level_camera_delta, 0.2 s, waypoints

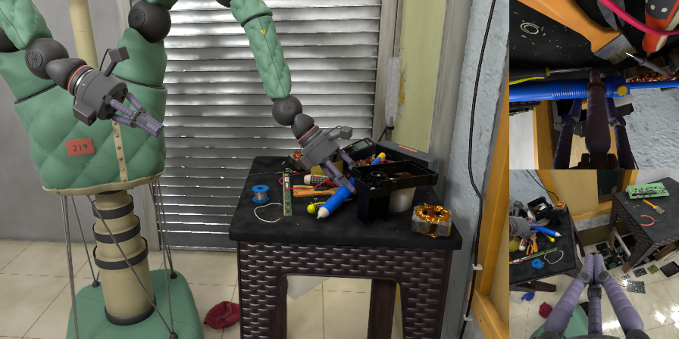R -190 227 799, 83 51 -25, -4 -38 -92, 2. L 228 448 1026, 64 72 -27, 27 12 96, 42. Camera 495, -1 37 93, 100 3 0

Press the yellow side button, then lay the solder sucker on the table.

R500500500500500500529 L502506498500500500514
